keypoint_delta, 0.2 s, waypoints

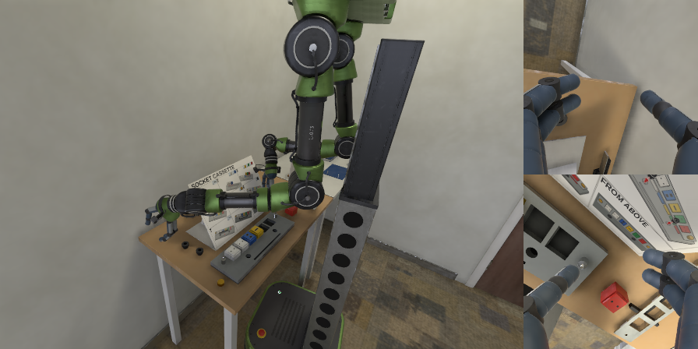R 70 622 1038, -5 100 1, -21 -2 98, 65, tips 0 -42 146, 12 41 146, -12 40 147. L -345 605 697, -50 86 7, -79 -48 37, 62, tips 0 40 145, 12 -39 146, -12 -39 147. Base. Camera 1568, 3 46 89, 100 -6 0

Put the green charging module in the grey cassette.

R518503614465499501534500510t500500500i500500500m500500500 L499499500498500501506503499t500500500i500499500m500499500 B501500500
